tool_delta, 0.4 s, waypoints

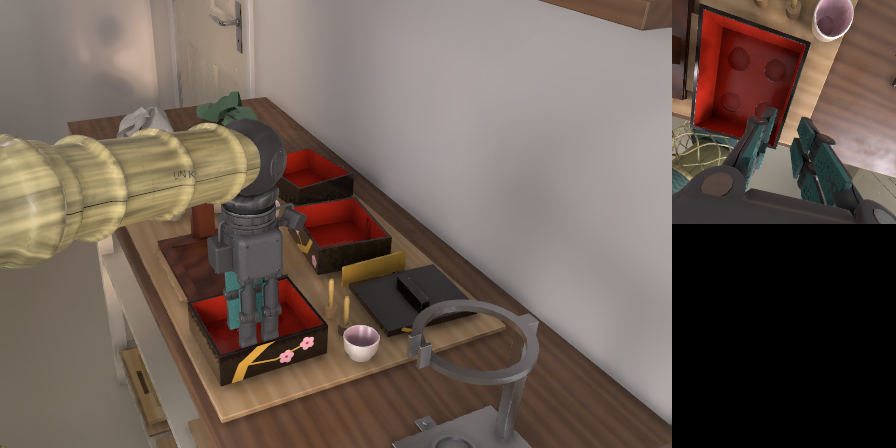R -88 551 719, 0 100 0, 47 0 -88, 30. Base. Camera 1517, 2 49 87, 100 -4 0

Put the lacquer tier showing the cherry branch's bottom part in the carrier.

R501499550501500500500
